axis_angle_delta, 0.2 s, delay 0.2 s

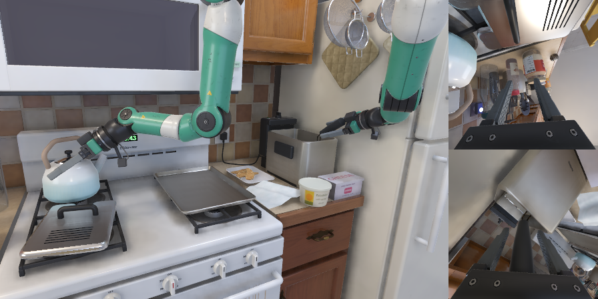R 531 -43 248, 45 81 -37, -82 21 -53, 62. L -154 607 183, -54 63 -56, -79 -60 8, 46. Base. Camera -652 -79 446, 90 36 -25, 38 -93 2

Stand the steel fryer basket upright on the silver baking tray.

right position: 0.4 0.4 -0.5; rotation: -0.73 0.09 -0.67 0.3
base: 0.0 0.0 0.0
